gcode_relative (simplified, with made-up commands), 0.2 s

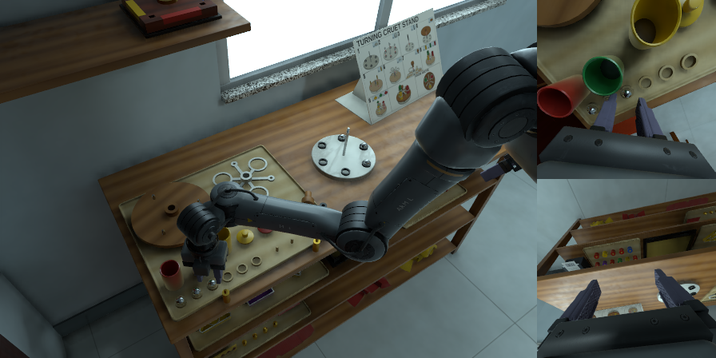R 287 -158 144, 40 14 -91, -34 94 0, 94. L 183 658 60, 0 0 -100, -33 -94 0, 35. Base. Camera -324 625 923, 67 -15 -73, -22 -98 0

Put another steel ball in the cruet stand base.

T2 G91 G1 X0.8 Y-0.8 Z-10.4
